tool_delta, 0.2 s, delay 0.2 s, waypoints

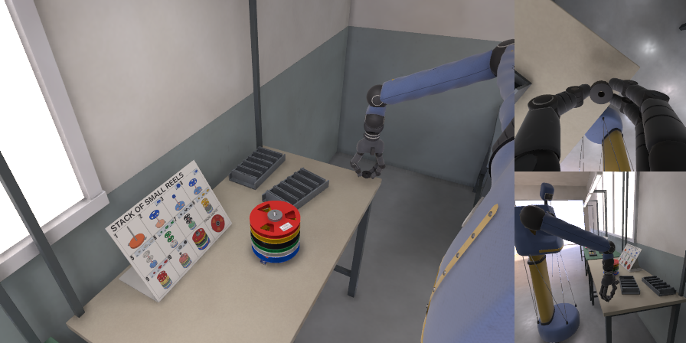R 435 977 1329, -1 100 0, 100 1 -3, 29, tips 0 -27 176, 15 23 177, -15 26 178. Base. Camera 1040, -3 58 81, 100 4 0

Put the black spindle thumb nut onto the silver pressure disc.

R464461461500500481485t500508498i500496499m500491498 B500500500
